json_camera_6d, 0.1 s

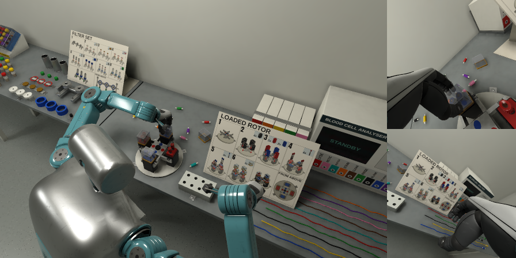R 160 232 846, 0 68 74, 71 -52 48, 51, tips 15 14 124, 21 79 125, 4 80 125. L -131 -2 1297, -1 67 74, -43 67 -61, 34, tips 15 -22 124, 21 -71 125, 4 -71 125. Base. Camera 1092, 0 -68 -74
{"right": {"position": [0.160, 0.232, 0.846], "rotation": [-0.709, -0.518, 0.478, 0.705, -0.523, 0.478], "gripper": 0.051, "thumb": [0.015, 0.014, 0.124], "index": [0.021, 0.079, 0.125], "middle": [0.004, 0.080, 0.125]}, "left": {"position": [-0.131, -0.002, 1.297], "rotation": [0.903, 0.324, -0.283, -0.430, 0.666, -0.609], "gripper": 0.034, "thumb": [0.015, -0.022, 0.124], "index": [0.021, -0.071, 0.125], "middle": [0.004, -0.071, 0.125]}, "base": [0.000, 0.000, 0.000]}

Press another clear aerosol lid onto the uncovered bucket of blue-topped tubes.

{"right": {"position": [0.161, 0.232, 0.846], "rotation": [-0.709, -0.518, 0.478, 0.705, -0.523, 0.479], "gripper": 0.051, "thumb": [0.015, 0.014, 0.124], "index": [0.022, 0.080, 0.125], "middle": [0.004, 0.081, 0.125]}, "left": {"position": [-0.131, 0.002, 1.301], "rotation": [0.903, 0.324, -0.283, -0.431, 0.666, -0.609], "gripper": 0.019, "thumb": [0.018, -0.053, 0.114], "index": [0.020, -0.050, 0.119], "middle": [0.004, -0.061, 0.122]}, "base": [0.000, 0.000, 0.000]}
